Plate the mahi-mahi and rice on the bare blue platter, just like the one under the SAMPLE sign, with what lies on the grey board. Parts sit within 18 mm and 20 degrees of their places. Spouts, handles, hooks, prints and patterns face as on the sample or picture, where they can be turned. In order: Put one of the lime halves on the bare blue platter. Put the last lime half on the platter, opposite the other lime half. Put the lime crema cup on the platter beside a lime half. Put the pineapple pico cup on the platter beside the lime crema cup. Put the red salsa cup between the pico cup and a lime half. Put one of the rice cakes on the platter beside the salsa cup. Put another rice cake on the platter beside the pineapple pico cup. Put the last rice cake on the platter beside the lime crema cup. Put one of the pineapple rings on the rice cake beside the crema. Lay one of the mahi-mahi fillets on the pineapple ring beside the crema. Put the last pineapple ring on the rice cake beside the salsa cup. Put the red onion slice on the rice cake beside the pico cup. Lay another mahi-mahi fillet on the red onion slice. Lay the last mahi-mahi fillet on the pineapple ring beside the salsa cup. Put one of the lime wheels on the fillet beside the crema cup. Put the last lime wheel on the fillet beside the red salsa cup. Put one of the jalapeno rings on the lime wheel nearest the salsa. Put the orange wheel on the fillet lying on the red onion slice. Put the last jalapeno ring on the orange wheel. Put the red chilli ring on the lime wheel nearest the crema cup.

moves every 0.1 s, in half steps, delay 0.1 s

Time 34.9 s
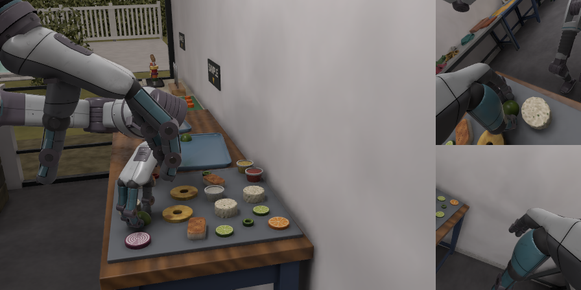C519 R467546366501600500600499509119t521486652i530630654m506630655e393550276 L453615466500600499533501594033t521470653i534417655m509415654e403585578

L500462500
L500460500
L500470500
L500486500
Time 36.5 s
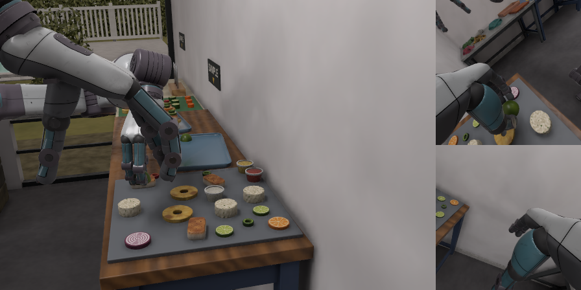C519 R467546366501600500600499509119t521486652i530630654m506630655e393550276 L454591473500600500497500600033t521470653i533417654m509416654e398573585

L510482555500460500500
L509488558500460500500
L509492559500462500500e437476538
L509496559500462500500
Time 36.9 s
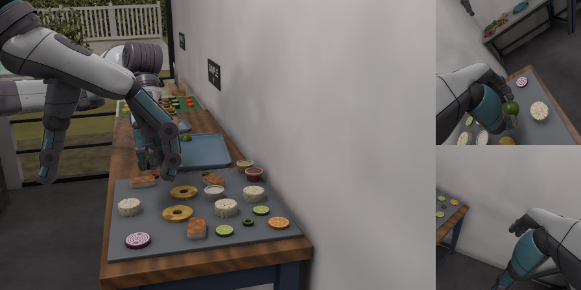C519 R467546366501600500600499509119t521486652i530630654m506630655e393551276 L456587485500600499468501595033t521470653i533417654m509416654e386569593

L509498559502462498500
L511500559502460498500
L511500559500460500500
L509500558500462500500
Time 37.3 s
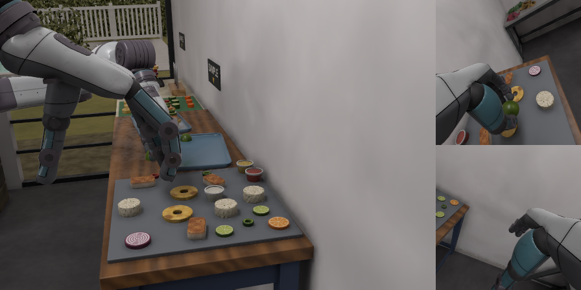C519 R467546366501600500600499509119t521486652i530630654m506630655e393551276 L458587498500600500442501582033t521470653i533417654m509416654e374565600

L509500559502462500500
L509500559502460500500
L511500559500460498500
L511500559500462498500
